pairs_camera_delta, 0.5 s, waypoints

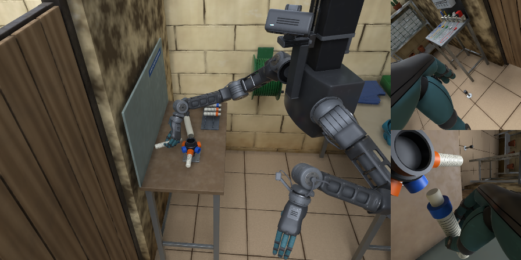R -154 73 1702, -61 60 52, 34 78 -52, 21, tips 15 29 124, 21 65 125, 4 64 126, -12 59 122. L 280 348 973, 0 79 61, 45 -54 71, 96, tips 15 12 123, 21 -106 124, 4 -106 125, -13 -107 122. Base. Camera 2054, -4 -78 -62

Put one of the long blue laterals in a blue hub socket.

R: position x=-16 y=+70 z=+8 rotation rx=+2.0 ry=-3.1 rz=-0.9 grip=-15 thumb thumb_x=+1 thumb_y=+16 thumb_z=-4 index index_x=-1 index_y=-10 index_z=-3 middle middle_x=+1 middle_y=-6 middle_z=-2 ring ring_x=+0 ring_y=+1 ring_z=+0 | L: position x=+0 y=+0 z=+0 rotation rx=+0.1 ry=+0.0 rz=+0.0
